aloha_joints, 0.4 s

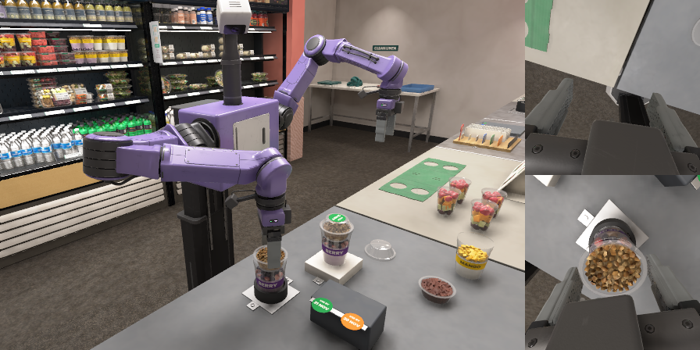R joints 138 75 41 125 -52 -98 32, 406 -308 125, 0 0 -100, 68 -73 0, 82. L joints 164 31 19 100 -8 -90 48, 480 280 291, 0 0 -100, 0 -100 0, 94. Torso joints 767. Base. Camera 797 -885 589, -54 76 -36, 82 58 -1
[2.864, 0.535, 0.323, 1.744, -0.140, -1.577, 0.843, 1.00, 2.408, 1.305, 0.713, 2.188, -0.911, -1.713, 0.556, 0.87, 0.767, 0.000, 0.000, 0.000]

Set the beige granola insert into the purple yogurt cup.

[2.863, 0.535, 0.323, 1.743, -0.139, -1.578, 0.844, 1.00, 2.398, 1.306, 0.708, 2.187, -0.927, -1.698, 0.548, 0.85, 0.766, 0.000, 0.000, 0.000]
